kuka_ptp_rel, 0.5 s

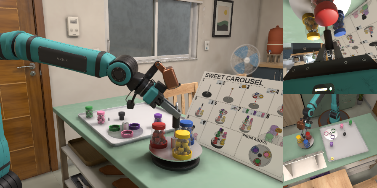R joints 33 -3 105 12 28 -15, 689 -378 166, 70 -34 -63, 44 90 0, 23. Camera 328 -1010 400, 34 91 -23, 94 -35 0

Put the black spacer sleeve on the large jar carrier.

PTP_REL {A1 0.01, A2 0.32, A3 1.85, A4 1.05, A5 -2.12, A6 -1.16}
GRIP(0.4)
